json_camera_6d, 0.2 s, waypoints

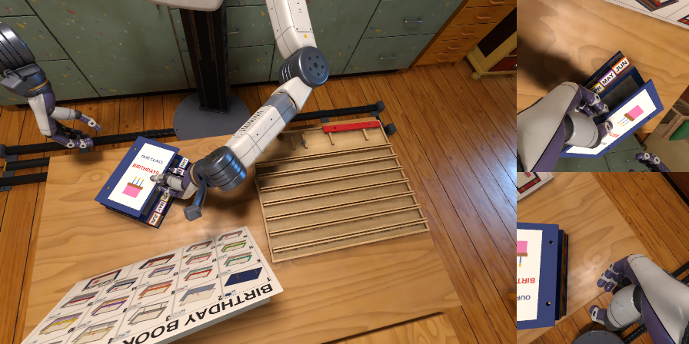R -430 -97 610, 54 24 81, -63 75 20, 31, tips 15 24 124, 21 70 125, 4 70 125, -13 71 121, -27 73 109. L -257 17 595, -95 -25 19, -2 -56 -83, 0, tips 18 -44 122, 23 -57 124, 5 -55 122, -12 -57 121, -27 -59 109. Base. Camera 656, 8 -39 -92
{"right": {"position": [-0.430, -0.097, 0.610], "rotation": [0.560, 0.613, -0.558, -0.628, 0.753, 0.197], "gripper": 0.031, "thumb": [0.015, 0.024, 0.124], "index": [0.021, 0.070, 0.125], "middle": [0.004, 0.070, 0.125], "ring": [-0.013, 0.071, 0.121], "little": [-0.027, 0.073, 0.109]}, "left": {"position": [-0.257, 0.017, 0.595], "rotation": [-0.309, 0.790, -0.530, -0.018, -0.562, -0.827], "gripper": 0.000, "thumb": [0.018, -0.044, 0.122], "index": [0.023, -0.057, 0.124], "middle": [0.005, -0.055, 0.122], "ring": [-0.012, -0.057, 0.121], "little": [-0.027, -0.059, 0.109]}, "base": [0.000, 0.000, 0.000]}

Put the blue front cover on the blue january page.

{"right": {"position": [-0.430, -0.097, 0.610], "rotation": [0.560, 0.612, -0.558, -0.627, 0.753, 0.198], "gripper": 0.031, "thumb": [0.015, 0.024, 0.124], "index": [0.021, 0.070, 0.125], "middle": [0.004, 0.070, 0.125], "ring": [-0.013, 0.071, 0.121], "little": [-0.027, 0.073, 0.109]}, "left": {"position": [-0.258, 0.019, 0.600], "rotation": [-0.313, 0.792, -0.525, -0.044, -0.564, -0.825], "gripper": 0.000, "thumb": [0.021, -0.065, 0.111], "index": [0.021, -0.045, 0.118], "middle": [0.005, -0.046, 0.117], "ring": [-0.012, -0.057, 0.121], "little": [-0.027, -0.060, 0.109]}, "base": [0.000, 0.000, 0.000]}
